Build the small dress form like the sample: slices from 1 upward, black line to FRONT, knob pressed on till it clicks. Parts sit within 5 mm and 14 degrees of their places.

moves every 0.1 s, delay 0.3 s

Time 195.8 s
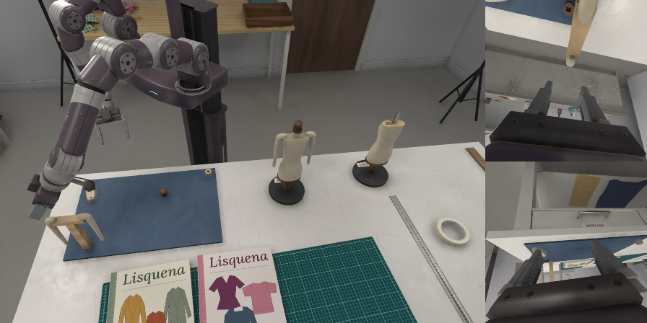C547 R369721483525574438593500537092e352609518 L356683377437577491514500401038e419597430

R478507439
R478508439 L501498502
R480508443499501501500
R485507456
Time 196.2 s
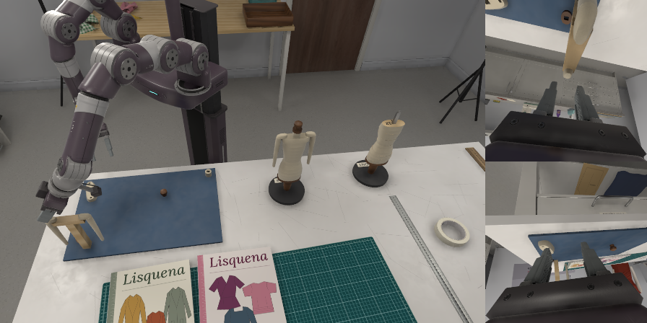C547 R361725461527575439592498538056e350612506 L358689376437577491515500401036e420600429

R490505470
R495503486
R498500496499501501500
hold
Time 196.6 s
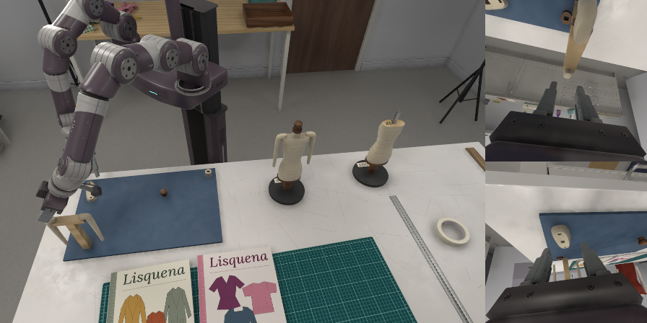C547 R354729439526574439592499538056e349619496 L358689376437577491515500401036e420600429

hold
L497505501
R500500500 L493512501
R504508496 L490517501
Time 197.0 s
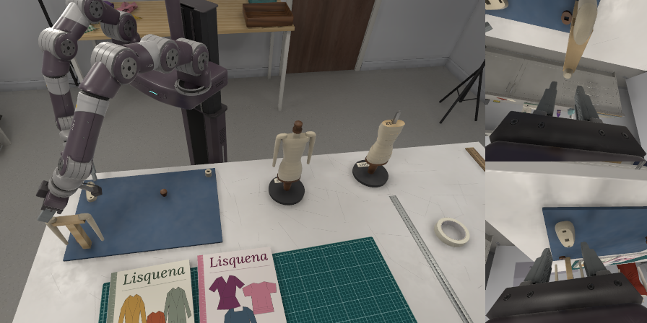C547 R353729437525574438593500537056e349621494 L358689376437577491515500401036e420600429

R507516491500500501495 L489518500499500500495
R508520489 L490517500
R506518489500500501495 L493513500
R504511494 L496506501500499500495
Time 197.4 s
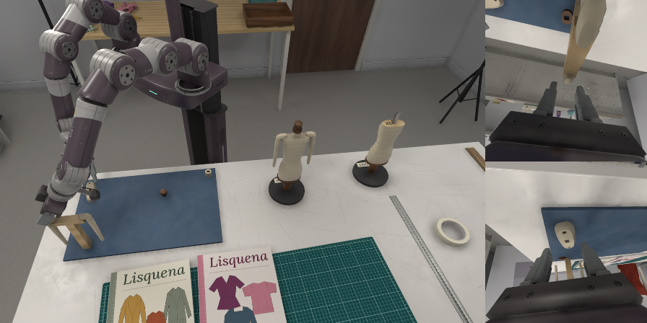C547 R354732435525574438593500537056e350622494 L355694376437577491515500401036e418604428

R502503499500500500495 L499501502
L500498502500500500495
R500499502500500500495
L500499501500500500495
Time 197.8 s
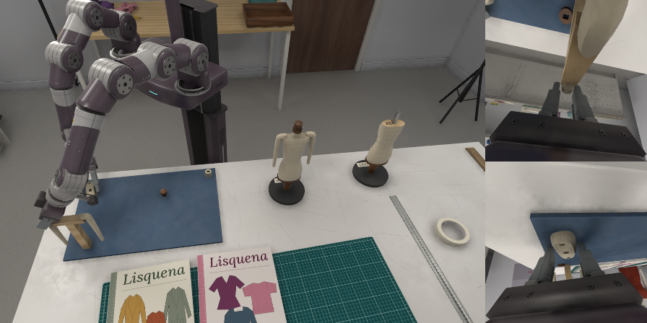C547 R356738431524575438593501537041e352630491 L352699376437577490515500401026e416610427

R500499501500500500495
L501500502500500500495
R500497501 L501498502
R500488501 L501489502
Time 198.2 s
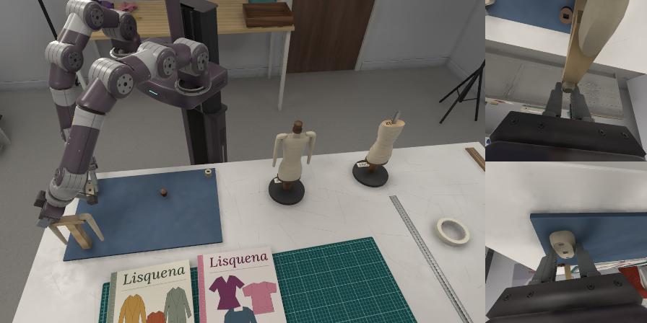C547 R356738432524575438593501537038e352630491 L352699376437577491515500401019e416610427

R501476500 L499479502
R502463498500499500500 L494472504501500503500
R503455495500497499500 L489472507504500507500
R506448486500495498500 L492466512507500509500
R509444477500493497500 L499458515509500509500
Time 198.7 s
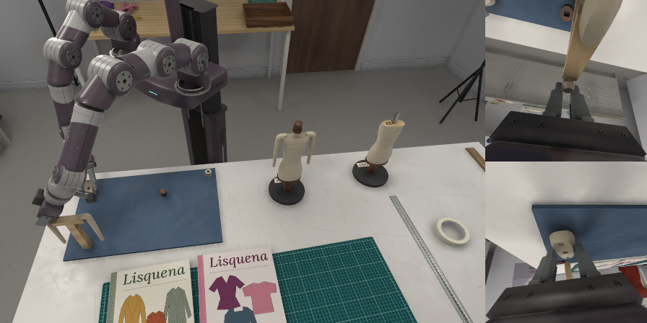C547 R356733431524575438593501537038e352625491 L352695376437577491515500401018e416606428

R511441472500493498500 L515451515509500506500
R512440471500493498500 L530448511507501503500
R513440472499493499500 L541450502
R514440472499493499500 L547455493501501499500
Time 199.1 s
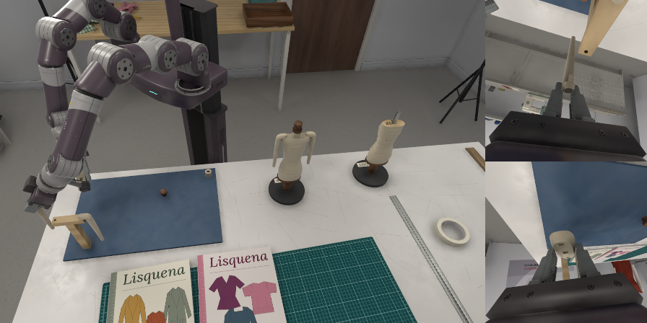C547 R358713426529574440590499543038e354609491 L349681380429571496515510402018e418599430

R513440472499494500500 L550465482497501496500
R512441472499494500500 L552474474494500494500
R512441473500495500500 L552485471492500493500
R512441475500495500500 L549491472491500493500
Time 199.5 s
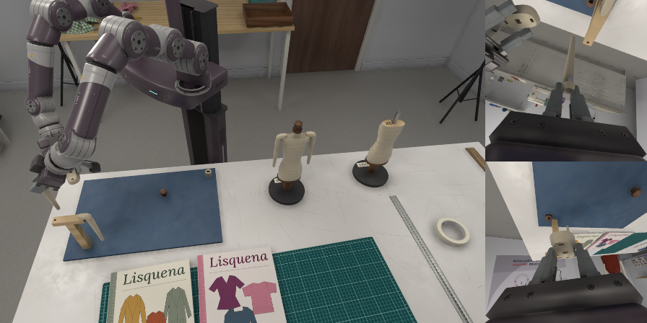C547 R363689414536573442586498551038e357594490 L364662381428569501514516402018e429584434

R511443477500496501500 L539495478492500494500
R511448480499497502500 L528497485495500495500
R508459485499498501500 L515499493497500497500
R506472491
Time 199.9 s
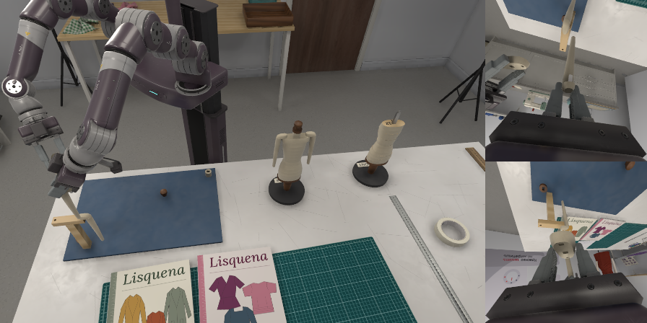C547 R368665402540574445582498557038e362585490 L385654369434575494515505401018e439581433

R502485496500499500500
L499499502500500499500
R500499501
hold
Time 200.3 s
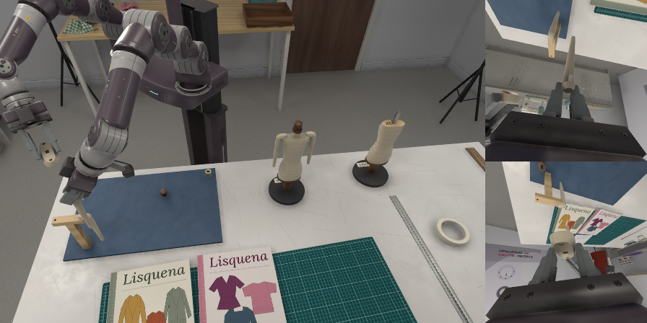C547 R372648394540574446580500560038e364583490 L392654365437577490515500401018e442581432

hold
B498503505
B495509513
B490516523
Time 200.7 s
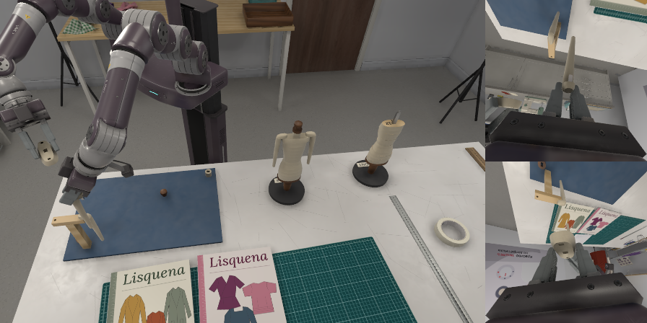C547 R372647394540575447580500561038e364584490 L392654365438578491515500401018e442581432

B486523532
B482529541
B478534549
B474539557
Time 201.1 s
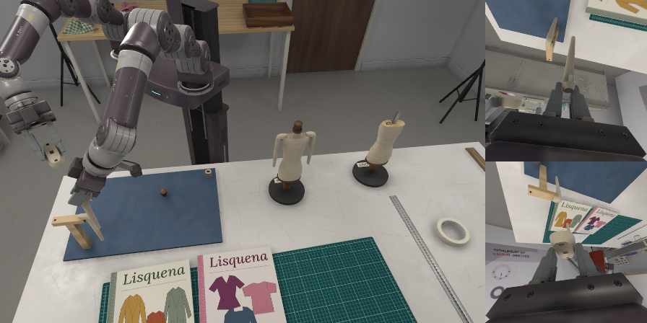C547 R379647392543574448577500563038e370583487 L400654364438578488518500402018e449580433

B471544564
L501498502 B469548570
B466551577
B464553581
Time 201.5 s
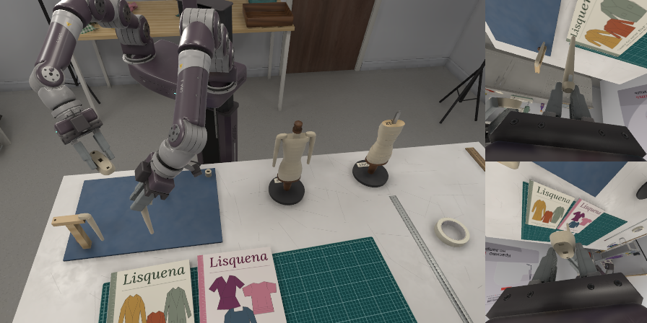C547 R417647385549574455568500573038e393583479 L441654361440578480531500405018e479580436

R500498503 B461556584
B461557584
B460558586
B461557585
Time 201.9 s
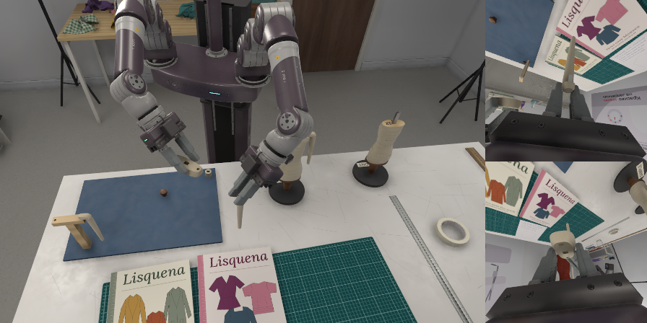C547 R474647385557575466551500586038e431583472 L503654366446578468551500414018e524580448

B461556584
B463554581
B465551577
B467549572
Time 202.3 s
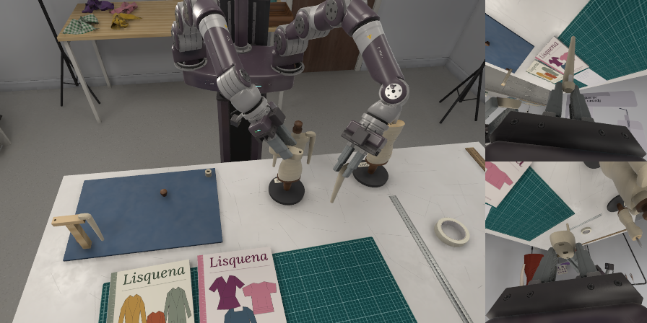C547 R538647402564575481528500596038e475583475 L571654390455577455570500429018e571580474

B470546568
B473541561
B476536554
B480531545
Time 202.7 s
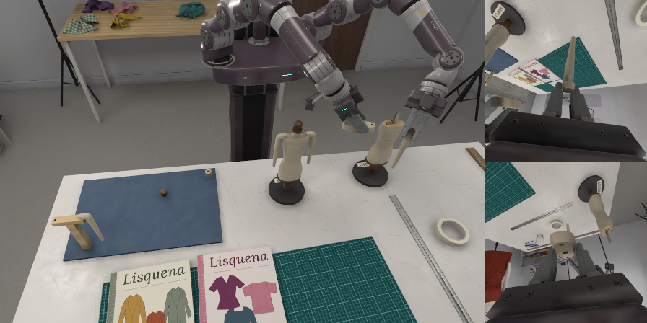C547 R591647429566575496506500600038e513583486 L626654426466577446585500447018e607580507

B485525536
B489518526
B493512517
B497506508
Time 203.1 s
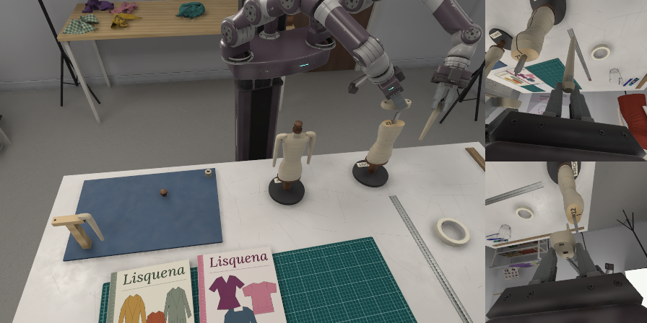C547 R625647456566575506490500599038e538583499 L660654458475577442592500461018e627581535

hold
hold
hold
hold
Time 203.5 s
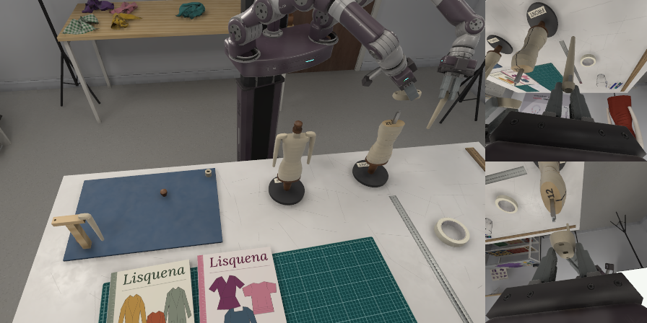C547 R635647466566575510485500599038e547584505 L670654470479577440594500466018e634581545

hold
R497506498500501500500
R495513493500502500500
R494516491500502500500
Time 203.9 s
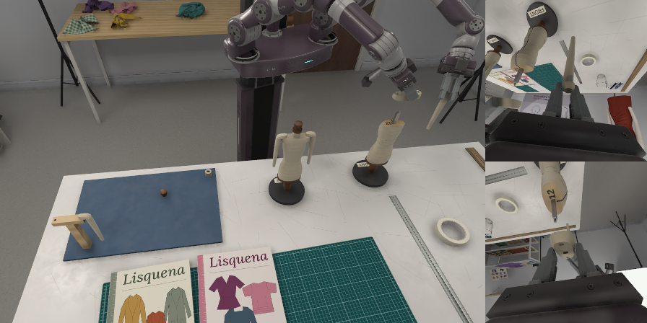C547 R634647465566574510485500599038e547583505 L669654469479578441594500466018e634581545

R495514493500502500500
R496510497
R497505501
R498501502
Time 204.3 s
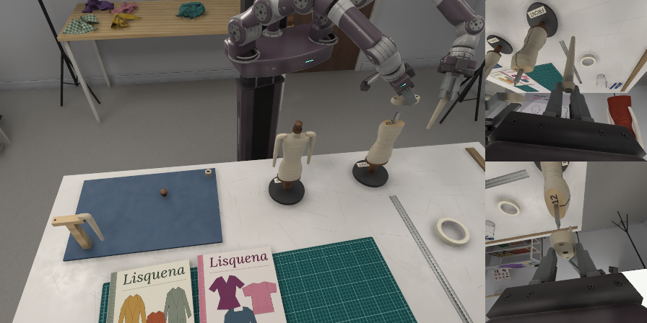C547 R634651463566575509486500599038e547585503 L670654470479577441594500466018e634581545

hold
hold
hold
hold
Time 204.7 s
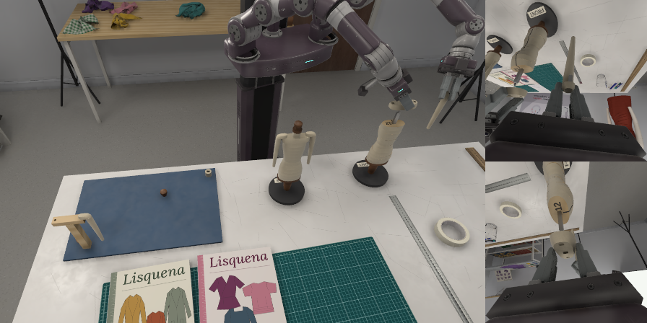C547 R633654463566575508488500599038e547586503 L670654470479577441594500466018e634581545

R497501500
R495503499499499500500
R495506499
R497508500
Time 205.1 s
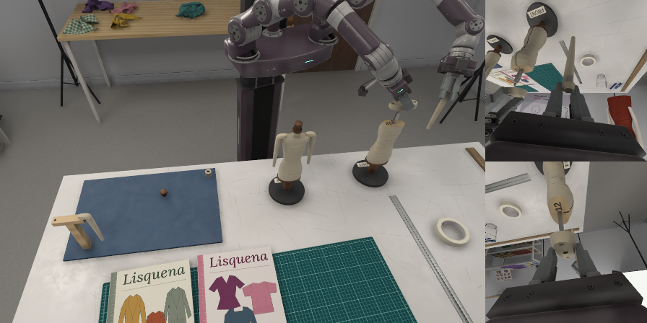C547 R633654462566575508488500599038e547586503 L670654470479577441594500466018e634581545

R498509500
R498509501
R498511501
R498515501
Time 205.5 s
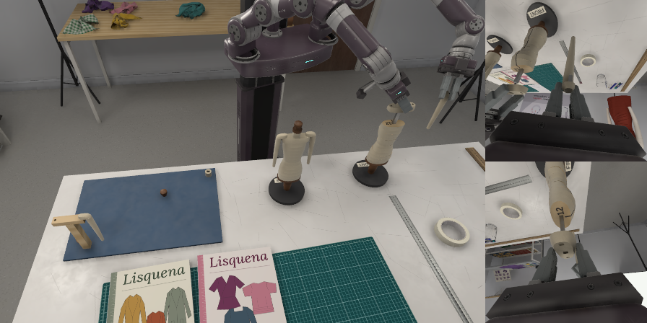C547 R632657462566575508487501599038e547587502 L670654470479577441594500466018e634581545

R499522500
R498527500
R498523501
R498514501
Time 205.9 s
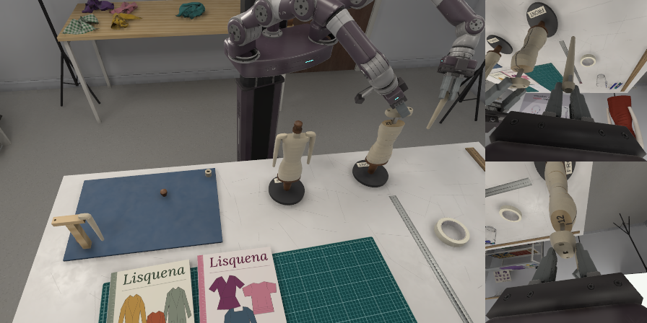C547 R632662462566575508487501599038e548590501 L670654470479577441594500466018e634581545

R498505501
hold
hold
hold
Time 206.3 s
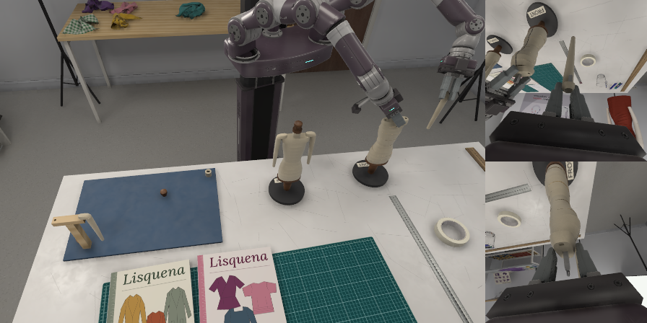C547 R632672462566575508487501599038e550594499 L670654470479577441594500466018e634581545

R499500501500500500514 L498499500500500500490
hold
hold
hold
hold
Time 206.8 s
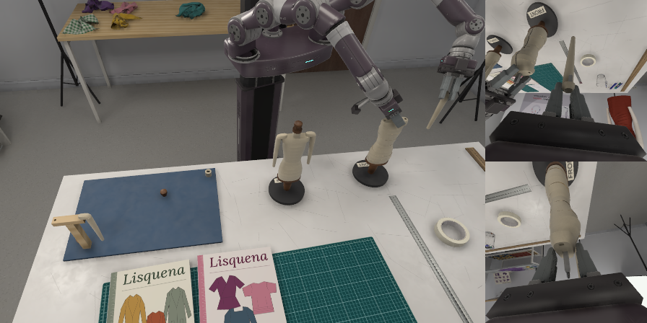C547 R632672462566575508487501599038e550594499 L669654470479577441594500466018e634581545

hold
hold
R498498500
R493495500
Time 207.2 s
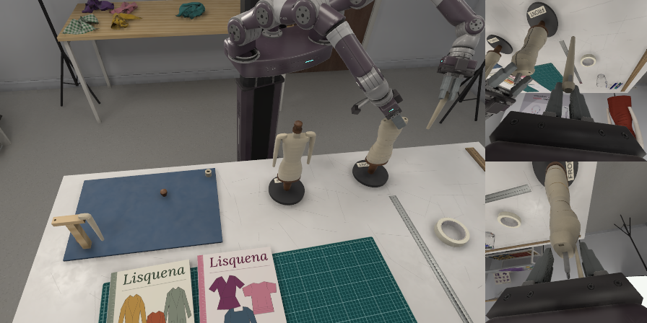C547 R632672462566575508487501599052e550595499 L669654470478577441594500466018e634581545

R484489499
R472481496 L493498497499503500500
R461474493500498500500 L485498489498507499500
R451471487501495501500 L473499478497513499500
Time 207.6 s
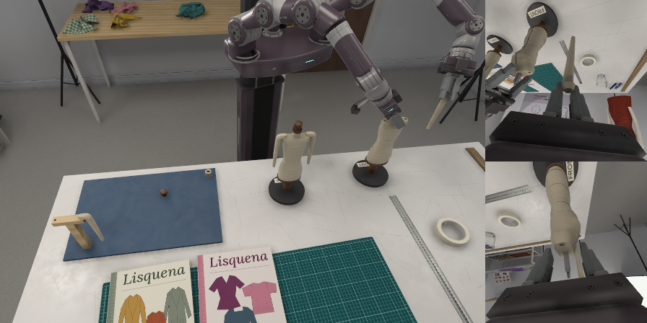C547 R631671462566575508487501599052e549594499 L670654470478577441594500466018e634581545

R445471481501492502500 L461500466495519498500
R442473476501491502500 L451500460493523498500
R442474474501490502500 L444501461493526499500
R441473475500490501500 L439503469494528499500
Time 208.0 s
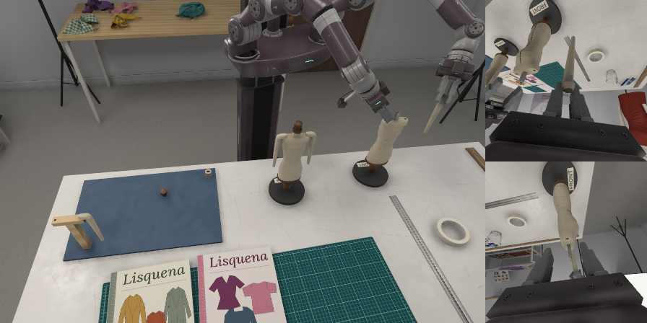C547 R615661458565575511483500599052e540585499 L662654463471576442589498454018e633583542

R440473476500491501500 L435507479495528500500
R442474478500492501500 L432509490497527501500
R443475480499492502500 L430510498499528502500
R452479483499493502500 L441509509501527501500
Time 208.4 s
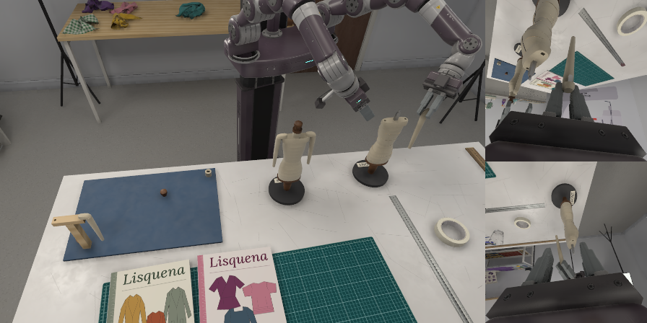C547 R591650447562576520470500595052e528580494 L640656448452573450565491425018e629591531

R464485487499495501500 L457507523504525500500
R479491493 L476505530506521499500
R491495499 L492503531507516499500
R499498502500499501500 L500503523506510500500
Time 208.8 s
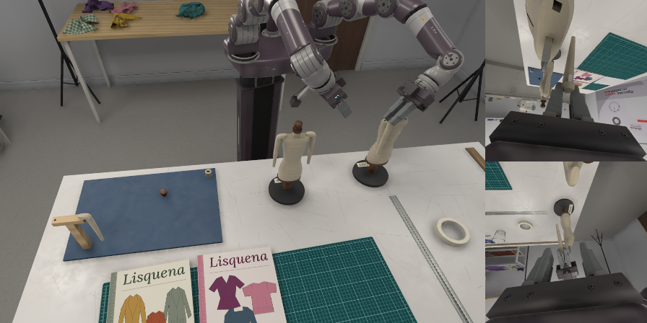C547 R570641438559577525461500592052e517580489 L614660448436572472533492406018e621596523

R501499502 L502503513
hold
hold
L499499501
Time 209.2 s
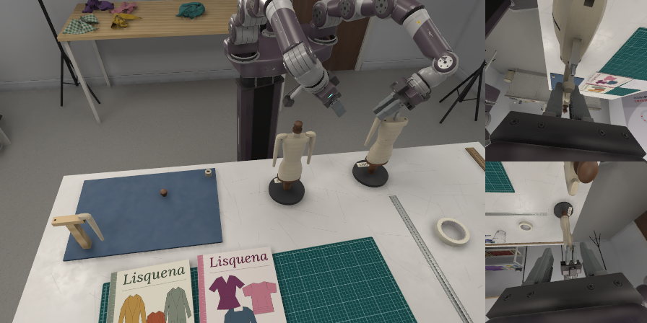C547 R567639437558577526459500591052e515581488 L610662458433574491513500401018e619596522

hold
hold
hold
L500499502
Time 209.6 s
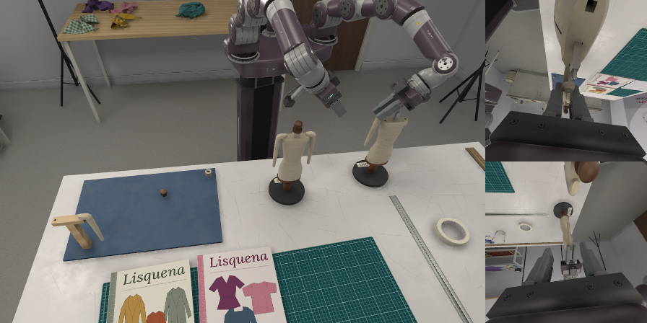C547 R567639437558577526459500591052e515581487 L610663458433574491513500401018e619597521

R501499502 L501499502
hold
L500499502
hold
hold
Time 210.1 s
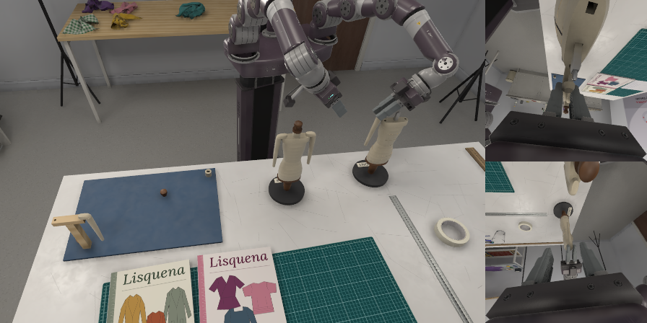C547 R567639437558577526459500591052e515581488 L611663458433574491513500401018e619597521

L502501502500499498500
L505504502500498496500
L504506503
L501508503
L500509502
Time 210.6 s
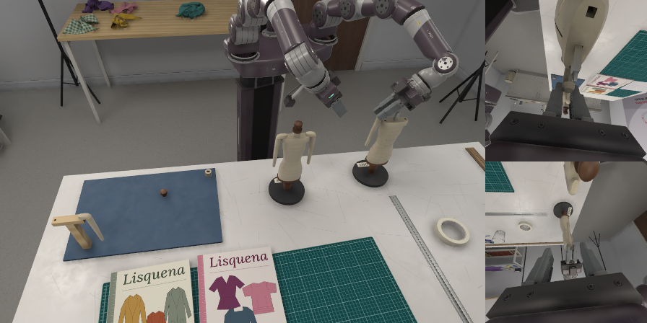C547 R567639437558577526459500591052e515581488 L611663459435575490514500401018e619596522

L499510501
L499510501
L499508501
L500504501
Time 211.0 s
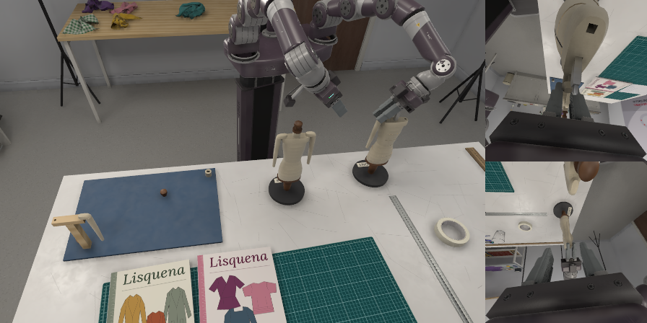C547 R567639437558577526459500591052e515581488 L612667459436576490515500401018e620597522

hold
hold
hold
L500500502500500500514
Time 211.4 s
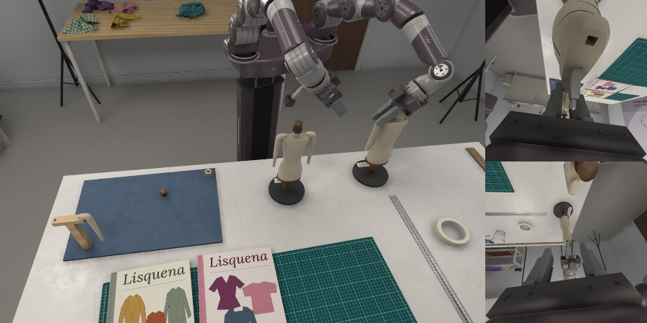C547 R567639437558577526459500591052e515581488 L612670459436576490515499401018e620598521

hold
hold
hold
L500498502
L507493503
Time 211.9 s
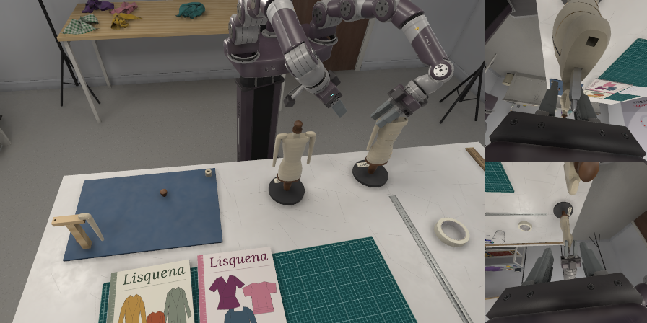C547 R567639437558577526459500591052e515581488 L612670459436576490515500401032e620598521

L515488504
L521484504
L522482505
L511481509499499501500
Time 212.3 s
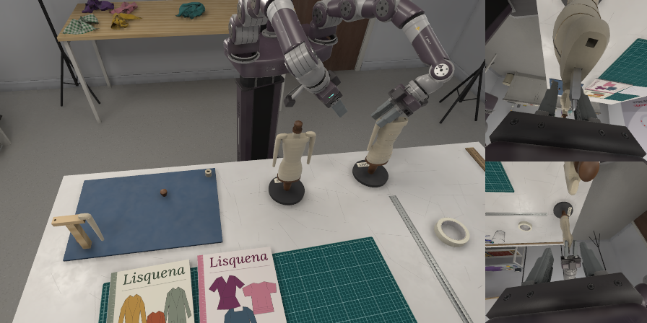C547 R567639437558577526459500591052e515581488 L613669459436576490515500401032e621598521

L498481515497497502500
L490490529497495503500
L491504543498493504500
L498521551499491503500
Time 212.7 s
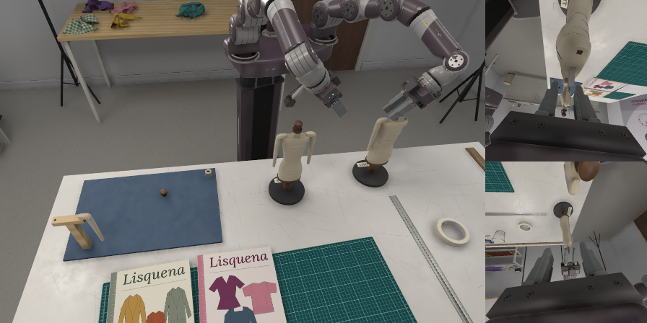C547 R567639437558577526459500591052e515581488 L621662461436576489516499401032e624597524

L506534553500490502500
L510543551501490502500
L510546549502489501500
L508546549502489500500
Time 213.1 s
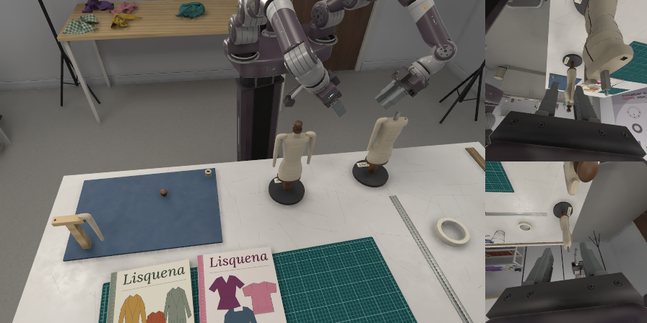C547 R567639437558577526459500591052e515581488 L618664476434572480526496403032e623583534

L507545550502489500500
L506544551502489500500
L507544551502489499500
L508544550502489498500
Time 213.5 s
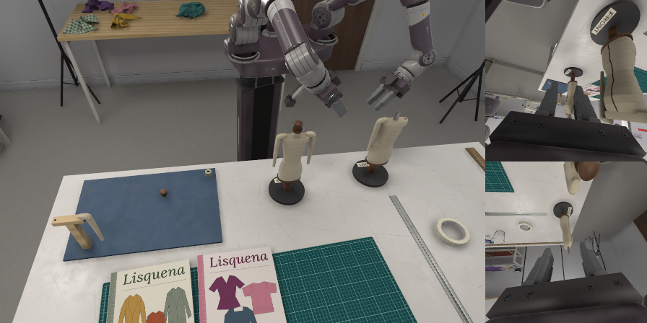C547 R567639437558577526459500591052e515581487 L622682496436571470541498409032e631584542

Re500502499 L508544550502489498500e532528524
L507543548502489498500
L506539544502489498500
L504530535502492498500
